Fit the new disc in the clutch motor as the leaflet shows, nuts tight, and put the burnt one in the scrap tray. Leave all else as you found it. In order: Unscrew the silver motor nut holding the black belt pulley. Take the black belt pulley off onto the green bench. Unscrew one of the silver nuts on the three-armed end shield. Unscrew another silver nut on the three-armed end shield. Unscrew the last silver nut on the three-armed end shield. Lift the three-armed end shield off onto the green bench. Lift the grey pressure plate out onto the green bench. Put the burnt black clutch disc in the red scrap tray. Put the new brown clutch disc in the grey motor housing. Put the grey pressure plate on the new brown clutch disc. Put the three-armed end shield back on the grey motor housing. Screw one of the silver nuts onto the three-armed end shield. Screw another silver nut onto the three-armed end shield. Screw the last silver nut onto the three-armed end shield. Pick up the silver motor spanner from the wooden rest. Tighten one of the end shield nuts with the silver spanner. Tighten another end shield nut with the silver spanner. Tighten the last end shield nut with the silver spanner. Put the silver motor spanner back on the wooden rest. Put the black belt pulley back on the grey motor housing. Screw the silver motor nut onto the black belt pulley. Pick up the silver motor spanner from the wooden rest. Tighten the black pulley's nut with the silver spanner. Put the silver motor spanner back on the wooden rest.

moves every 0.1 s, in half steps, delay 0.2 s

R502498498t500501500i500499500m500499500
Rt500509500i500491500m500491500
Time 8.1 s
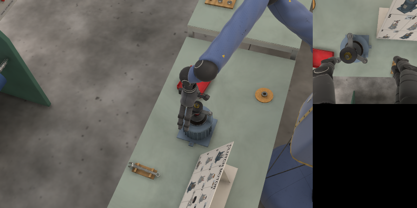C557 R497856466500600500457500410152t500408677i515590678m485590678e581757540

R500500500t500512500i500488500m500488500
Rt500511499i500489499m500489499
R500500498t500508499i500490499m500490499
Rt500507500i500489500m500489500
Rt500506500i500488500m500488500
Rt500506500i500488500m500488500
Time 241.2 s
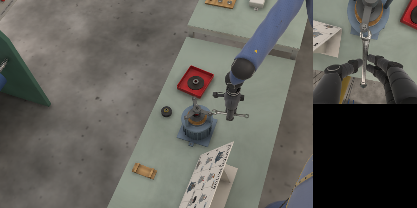C557 R543871468500600500524500597008t500483676i515514678m485514678e617744535

R497500495
R498500498
R498498502
R498498498
hold
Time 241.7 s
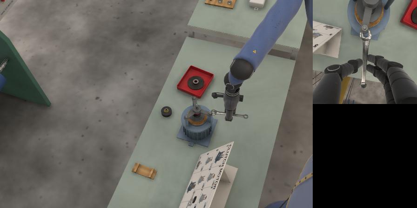C557 R542871468500600500524500597008t500483676i515514678m485514678e616745535

hold
R500496500
R498496498
R499496494
hold
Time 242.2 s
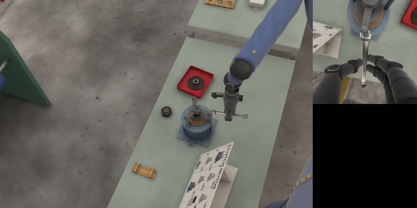C557 R541872469500600500524500597008t500483676i515514678m485514678e616745535

R498498498
hold
hold
hold
R498496498
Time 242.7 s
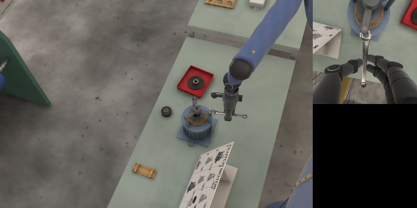C557 R541872468500600500524500597008t500483676i515514678m485514678e616745535

R494496497
R491498496
R489498494500504500500
R488496488500514500500
R489496480502526500500e485498495
R488496474502536500500e479498492
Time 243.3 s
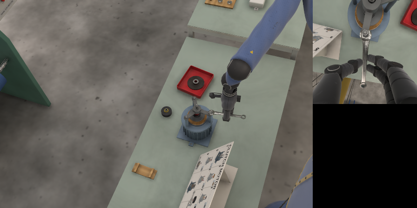C557 R539872468500600500527500596008t500483676i515514678m485514678e614745535

R487498469500544500500e477502492
R485498469500546500500e477504494
R483498471500546500500e473506491
R481496472500546502500e475508492
R480498474500546502500e477510494
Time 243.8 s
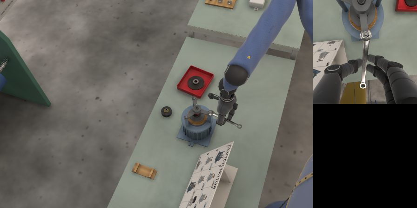C557 R535871461500600500560500580008t500483676i515514678m485514678e607744532

R478498478500546500500e473508491
R475496479500546500500
R473496481500546500500
R473498483500546500500
R470498487500546502500
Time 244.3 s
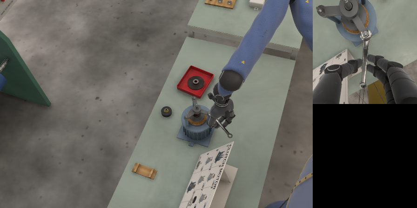C557 R529871455500600500589500547008t500483676i515514678m485514678e599745528

R470496488502546502500e477506490
R469496490502546500500e476504488
R469498492500544500500e479510492
R476498496500534500500
R484498497500522502500
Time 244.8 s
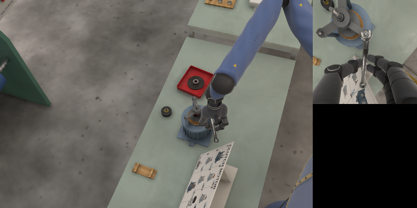C557 R521871453500600500600500504008t500484676i515514678m485514678e592747525

R492496497502510502500
hold
R499496496500500500500
hold
hold
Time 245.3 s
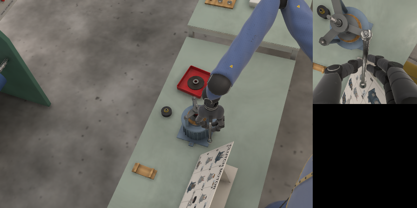C557 R518871453500600500599500489008t500484676i515514678m485514678e590748524

R496496497500502502500
R494496497500508502500
R490498498502516500500
R484498499502522500500
R480496500500526500500t500513495m500488495
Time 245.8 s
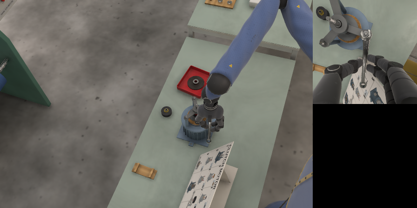C557 R517871453500600499599500484008t500484676i515514678m485514678e590749525

R482496501500526500500
R481496503500526500500
R481496505500528502500e496506499
R481498505502528502500
R483496505502524500500
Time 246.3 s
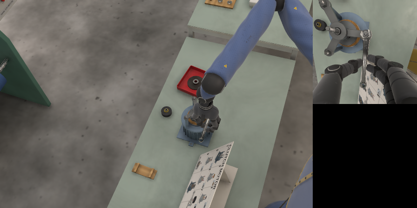C557 R512871454500600499592499460008t500484676i515515678m485514678e587751524

R485496503500518500500
R489496502500512502500
R494496499502506502500
R496496497
hold
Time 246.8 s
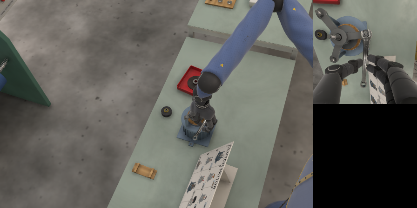C557 R509872456500600499583500444008t500484676i515515678m485515678e586752524

hold
R501496496500494500500
R505496495500490500500
R507496493500488500500
R507496493500488502500
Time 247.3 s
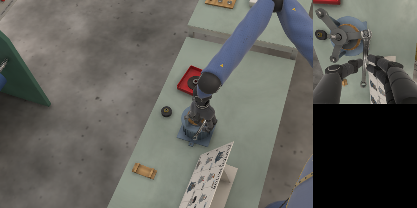C557 R509872456500600500584500446008t500484676i515515678m485515678e586752524

R505496495
hold
hold
hold
R501498494
R500498490
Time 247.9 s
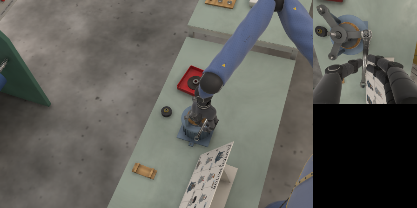C557 R510871455499600500587500451008t500484676i515515678m485514678e587751524

R497496485
R495496481
R496498477
R496496477
R497488483
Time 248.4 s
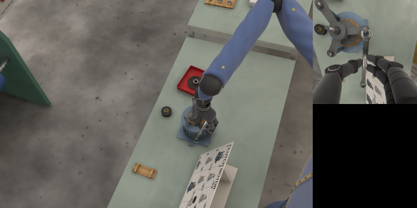C557 R510871452499600500587500451008t500484676i515515678m485514678e585751523

R498478489500502498500
R487468494500504498500e498482487
R470462495500506500500
R444470496500510500500
R419480500500516500500e458496464
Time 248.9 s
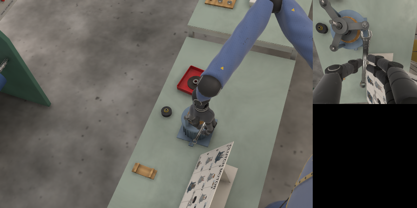C557 R507867449500600500586500449008t500484676i515515678m485514678e583749520

R402492501502520500500e449478442
R399498498502520500500e444482439
R413506497502516502500e447506456
R435518499502514502500e458522474
R463526502
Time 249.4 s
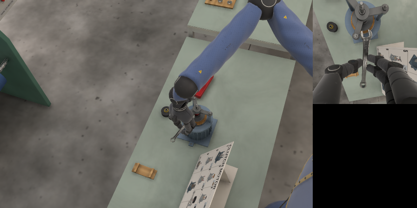C557 R484864449501600500577499436008t500484676i515515678m485514678e572744508

R484528499
R496522497500502502500
R501512496
hold
hold
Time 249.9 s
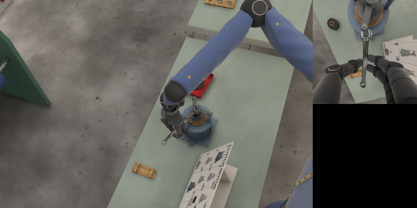C557 R476870450501600500573499432008t500484676i515515678m485514678e565749504

hold
R504498501502498500500
R504500503
R502500502500498500500
R502500500
R504500499
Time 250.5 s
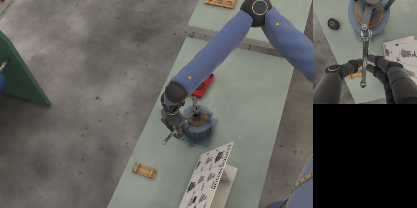C557 R477871450500600500574500433008t500484676i515515678m485514678e565750504

R505498497
hold
R498498500
R500498500
R505498497
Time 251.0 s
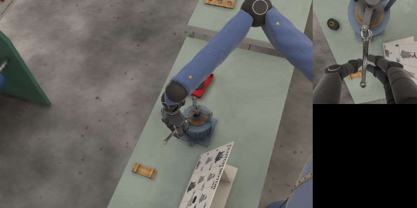C557 R477871451500600500574500433008t500484676i515515678m485514678e565750505

R502496498
R498496500
hold
R502498498
hold
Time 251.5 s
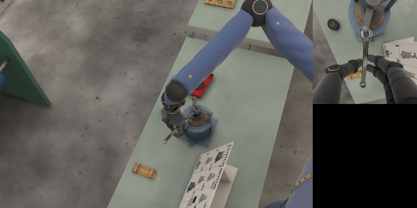C557 R477871451500600500574500433008t500484676i515515678m485514678e565750505

hold
hold
R502498498
R504498501
R505496505
R505496509500502500500
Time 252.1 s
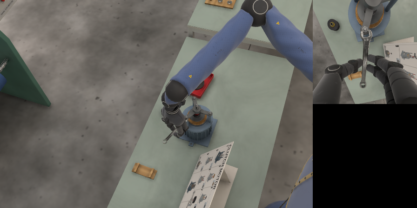C557 R477871451500600500574500433008t500484676i515515678m485514678e566750506

R500498510500510500500
R494498511500518500500
R487498516500530500500
R484498520502540500500e493514503
R484498522502544500500e495514503
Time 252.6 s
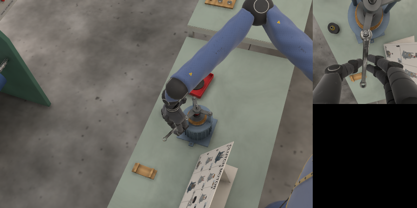C557 R477871454500600500570500428008t500484676i515515678m485514678e567751508

R486496522502544500500e497516508
R488496524500544500500e498520512
R489496527500544500500e500520512
R493498527502544500500e501510506
R495498526502544500500e503490496
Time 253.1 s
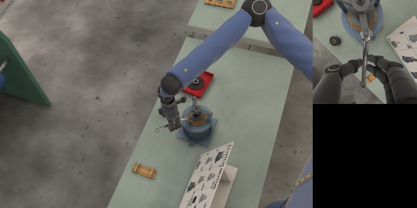C557 R473871461500600500536500407008t500484676i515515678m485514678e566755509

R497496526502544500500e506490499
R499496526500544500500e506508511
R503498529500544500500e507518518
R505498529502544500500e507518518
R508498526502544500500e510508514
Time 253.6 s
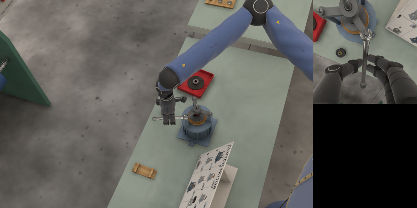C557 R472871469500600500494500400008t500484676i515515678m485514678e568755511

R510496524500544500500e513488504
R512496524500542500500e513490506
R512496522502540500500e514506515
R511496518502530500500e509512516
R508498512500520500500e506510511
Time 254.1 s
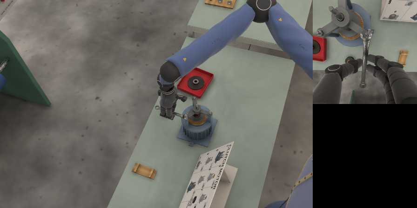C557 R474871477500600500454500411008t500484676i515515678m485514678e572754514

R505496505500510500500
hold
hold
hold
R502496500500504500500
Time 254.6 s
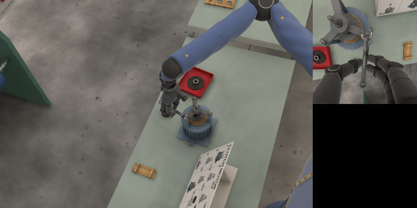C557 R476872480500600500439500420008t500484676i515515678m485514678e574755517

R504496503500508500500
R507496505502516500500
R511496508502522500500
R512496510500526500500
R514498511500528498500e509494504
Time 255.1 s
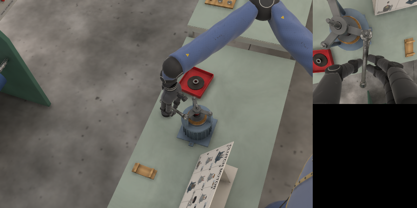C557 R476871481499600500432500427008t500484676i515515678m485514678e575756518

R516498511500528498500e509480495
R517496509502526500500e512488502
R519496509502526500500e512502510
R519496509500526500500e510508512
R515496507500520500500
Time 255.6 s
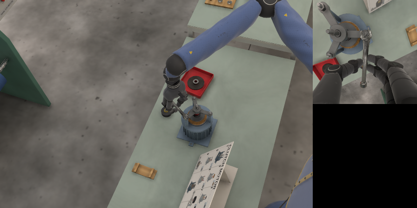C557 R480872485499600500416500446008t500484676i515515678m485515678e579754520

R509498504500512498500
R506498501
hold
R504496499500500500500
hold
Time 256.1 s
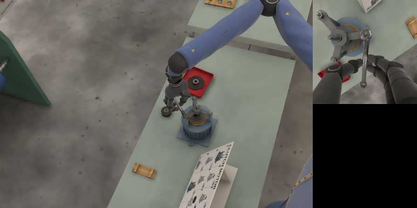C557 R482872486500600500409500458008t500484676i515515678m485515678e581755522

hold
R498498498502496498500
R495498495502492498500
R493496493500488500500
R495496493500488500500
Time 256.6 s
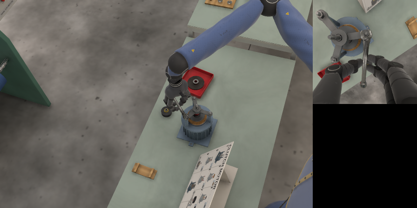C557 R482872486500600500410500457008t500484676i515515678m485514678e581755522

R497498495
hold
hold
hold
R498496498
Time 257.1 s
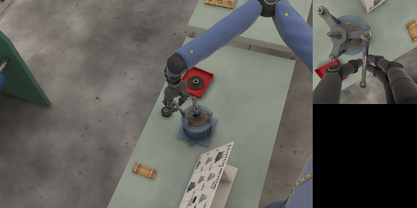C557 R481872485500600500413500451008t500484676i515515678m485514678e580754521

R496496501
R493498507
R488498510
R486496512500502500500
R486494512
R490486508
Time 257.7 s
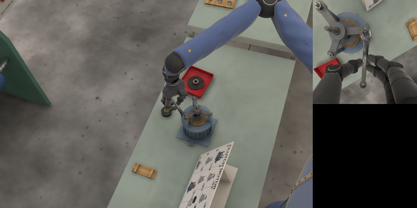C557 R479872488500600500413500451008t500484676i515515678m485514678e579755520

R495474503500498500500
R500464502500488500500e503480492
R501460504500474500500e506472489
R504468513500456500500e508476491
R505482519500440500500e507480493
